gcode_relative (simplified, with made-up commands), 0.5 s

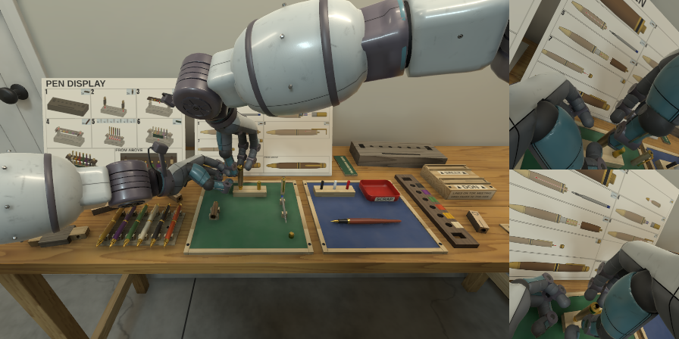R 805 41 92, 0 -1 -100, 82 -57 1, 21, tips 22 37 153, 34 78 155, 9 79 154. L 808 62 46, 8 -91 -40, -99 -13 10, 13, tips 24 -34 134, 26 -81 136, 8 -54 93. Base. Head 0 32. Camera 268 0 421, 85 0 -53, 0 -100 0

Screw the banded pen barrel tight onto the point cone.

T1 G91 G1 X-0.9 Y-2.2 Z3.2 A0.1 B0.4 C50.6 S20.7
T2 G91 G1 X0.0 Y0.0 Z0.0 A0.0 B0.0 C0.0 S13.5
